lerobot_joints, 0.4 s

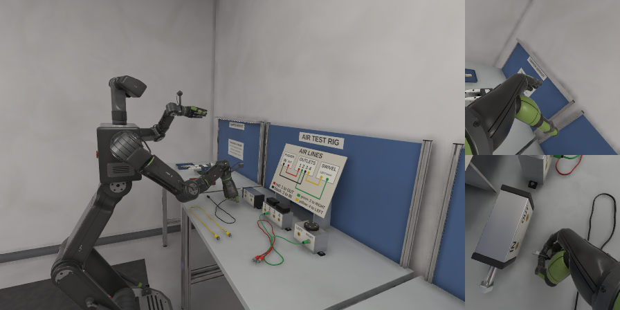R joints 47 2 -37 69 13 -94 140, 618 -56 30, 44 50 -75, -5 -82 -57, 2, tips 19 34 106, 19 58 108, 7 45 62, -10 43 56, -22 42 51. L joints 82 50 -45 127 21 -100 136, 532 253 515, 93 -33 -18, -35 -93 -9, 96, tips 15 12 123, 21 -106 124, 4 -106 125, -13 -107 122, -28 -104 102. Torso joints 471. Base. Camera 4 -1231 535, 44 88 -18, 90 -44 4
{"right_j1.pos": 46.5, "right_j2.pos": 2.1, "right_j3.pos": -36.7, "right_j4.pos": 69.2, "right_j5.pos": 13.1, "right_j6.pos": -93.8, "right_j7.pos": 139.7, "right_grip.pos": 2, "right_thumb_x.pos": 18.6, "right_thumb_y.pos": 34.5, "right_thumb_z.pos": 106.1, "right_index_x.pos": 18.6, "right_index_y.pos": 57.6, "right_index_z.pos": 107.5, "right_middle_x.pos": 6.6, "right_middle_y.pos": 45.4, "right_middle_z.pos": 62.3, "right_ring_x.pos": -10.0, "right_ring_y.pos": 42.8, "right_ring_z.pos": 56.1, "right_little_x.pos": -21.8, "right_little_y.pos": 41.8, "right_little_z.pos": 51.3, "left_j1.pos": 82.3, "left_j2.pos": 49.9, "left_j3.pos": -44.8, "left_j4.pos": 126.5, "left_j5.pos": 20.9, "left_j6.pos": -100.1, "left_j7.pos": 135.7, "left_grip.pos": 100, "left_thumb_x.pos": 15.0, "left_thumb_y.pos": 12.0, "left_thumb_z.pos": 123.1, "left_index_x.pos": 21.1, "left_index_y.pos": -105.6, "left_index_z.pos": 124.2, "left_middle_x.pos": 4.0, "left_middle_y.pos": -106.2, "left_middle_z.pos": 125.3, "left_ring_x.pos": -12.6, "left_ring_y.pos": -106.9, "left_ring_z.pos": 121.5, "left_little_x.pos": -28.2, "left_little_y.pos": -104.4, "left_little_z.pos": 102.2, "t1.pos": 471.1, "forward.pos": 0.0, "left.pos": 0.0, "turn_left.pos": 0.0}

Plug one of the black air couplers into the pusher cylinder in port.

{"right_j1.pos": 49.0, "right_j2.pos": 1.1, "right_j3.pos": -36.2, "right_j4.pos": 63.6, "right_j5.pos": 12.9, "right_j6.pos": -90.9, "right_j7.pos": 138.7, "right_grip.pos": 0, "right_thumb_x.pos": 19.2, "right_thumb_y.pos": 38.7, "right_thumb_z.pos": 104.0, "right_index_x.pos": 19.4, "right_index_y.pos": 53.6, "right_index_z.pos": 105.5, "right_middle_x.pos": 6.6, "right_middle_y.pos": 45.4, "right_middle_z.pos": 62.2, "right_ring_x.pos": -10.1, "right_ring_y.pos": 43.1, "right_ring_z.pos": 56.0, "right_little_x.pos": -21.3, "right_little_y.pos": 41.3, "right_little_z.pos": 52.0, "left_j1.pos": 82.2, "left_j2.pos": 49.9, "left_j3.pos": -44.8, "left_j4.pos": 126.5, "left_j5.pos": 20.9, "left_j6.pos": -100.1, "left_j7.pos": 135.7, "left_grip.pos": 100, "left_thumb_x.pos": 15.0, "left_thumb_y.pos": 11.9, "left_thumb_z.pos": 123.1, "left_index_x.pos": 21.1, "left_index_y.pos": -105.6, "left_index_z.pos": 124.2, "left_middle_x.pos": 4.0, "left_middle_y.pos": -106.2, "left_middle_z.pos": 125.3, "left_ring_x.pos": -12.6, "left_ring_y.pos": -106.9, "left_ring_z.pos": 121.5, "left_little_x.pos": -28.2, "left_little_y.pos": -104.3, "left_little_z.pos": 102.2, "t1.pos": 471.1, "forward.pos": 0.0, "left.pos": 0.0, "turn_left.pos": 0.0}
